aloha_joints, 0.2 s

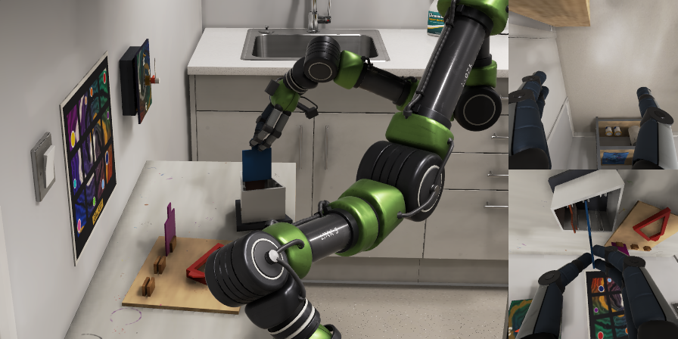R joints -11 -12 126 -30 -76 -93, 500 -167 182, 48 27 -83, -41 91 6, 0, tips 0 -9 145, 12 7 147, -12 7 147. L joints 59 33 64 -37 -115 -70, 308 719 127, 0 0 -100, -100 0 0, 126, tips 0 75 145, 12 -74 147, -12 -74 147. Torso joints 763. Base. Camera 236 1572 823, 14 -92 -37, -99 -15 0
[1.031, 0.573, 1.112, -0.652, -1.999, -1.215, 1.00, 0.000, 0.075, 0.145, 0.012, -0.074, 0.147, -0.012, -0.074, 0.147, -0.194, -0.213, 2.195, -0.527, -1.333, -1.618, 0.00, 0.000, -0.009, 0.145, 0.012, 0.007, 0.147, -0.012, 0.007, 0.147, 0.763, 0.000, 0.000, 0.000]

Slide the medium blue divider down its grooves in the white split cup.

[1.031, 0.573, 1.112, -0.652, -1.999, -1.215, 1.00, 0.000, 0.075, 0.145, 0.012, -0.074, 0.147, -0.012, -0.074, 0.147, -0.194, -0.218, 2.180, -0.530, -1.315, -1.607, 0.00, 0.000, -0.004, 0.143, 0.012, 0.002, 0.145, -0.012, 0.003, 0.145, 0.763, 0.000, 0.000, 0.000]
